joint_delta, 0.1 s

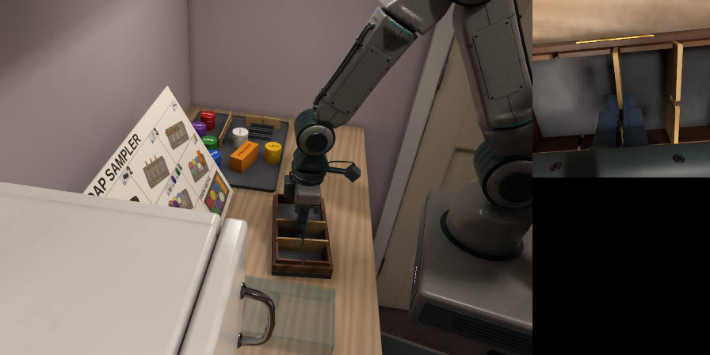R joints -9 23 8 130 -6 28 3, 420 104 897, -1 0 -100, -32 95 0, 3. Torso joints 530. Camera 286 813 1521, 24 -78 -58, -94 -34 7

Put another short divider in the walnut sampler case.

R498504498507498483502497
